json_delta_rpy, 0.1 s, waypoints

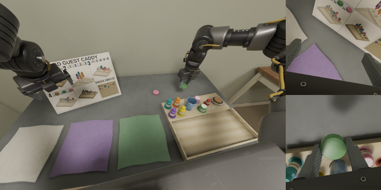R 535 -370 118, 1 0 -100, 11 -99 0, 43. L 482 285 264, 40 28 -87, 57 -82 0, 110. Base. Head -11 49. Camera 127 -16 555, 65 -13 -75, -20 -98 0

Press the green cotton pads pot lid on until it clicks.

{"right": {"position": {"x": -23.2, "y": -13.3, "z": 4.9}, "rotation": {"roll": 0.0, "pitch": 0.0, "yaw": 1.5}, "grip": 0.30}, "left": {"position": {"x": -0.1, "y": 0.3, "z": -0.3}, "rotation": {"roll": -0.3, "pitch": 0.7, "yaw": -0.3}}, "base": {"forward": 0.3, "left": 0.0, "turn_left": 0.0}, "head": {"pan": 0.4, "tilt": 0.0}}
